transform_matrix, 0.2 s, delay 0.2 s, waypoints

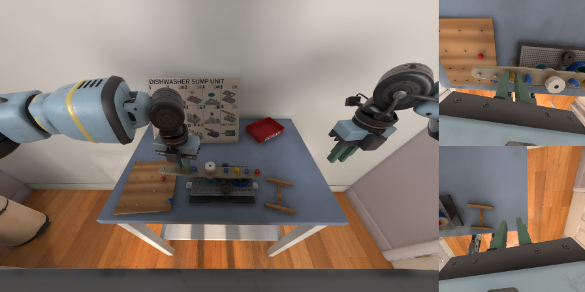R 448 -342 162, 0 0 -100, 11 -99 0, 21. L 450 112 113, 0 1 -100, -16 -99 -1, 14. Base. Head 0 46. Camera 177 0 491, 69 0 -72, 0 -100 0
right matrix: 0.994 0.110 -0.001 0.448 0.110 -0.994 0.001 -0.342 -0.001 -0.001 -1.000 0.162; gripper: 0.021
left matrix: 0.987 -0.161 0.001 0.450 -0.161 -0.987 0.008 0.112 -0.001 -0.008 -1.000 0.113; gripper: 0.014
base: 0.000 0.000 0.000
head: 0.001 0.803

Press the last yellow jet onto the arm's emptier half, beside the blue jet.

right matrix: 0.994 0.110 0.005 0.448 0.110 -0.994 0.006 -0.342 0.005 -0.006 -1.000 0.161
left matrix: 0.990 -0.138 0.000 0.448 -0.138 -0.990 0.007 0.113 -0.001 -0.007 -1.000 0.109; gripper: 0.007
base: 0.001 0.001 -0.001
head: -0.010 0.786
